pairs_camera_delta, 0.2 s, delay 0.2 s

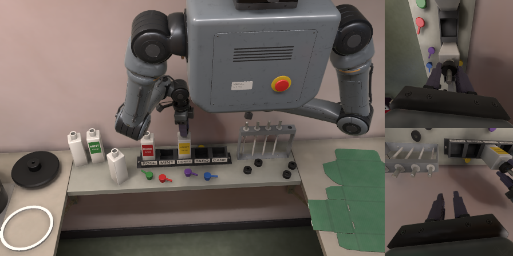R 181 -84 1561, -14 33 93, -96 18 -21, 24. L -32 7 1622, 8 72 69, 14 -69 71, 35. Base. Camera 1336, 1 -71 -70

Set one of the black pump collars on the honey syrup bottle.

R: position x=+1 y=+0 z=+0 | L: position x=-2 y=+2 z=+1 rotation rx=+0.9 ry=-2.8 rz=+3.2 grip=+15 | base forward=+0 left=+0 turn_left=+0.0
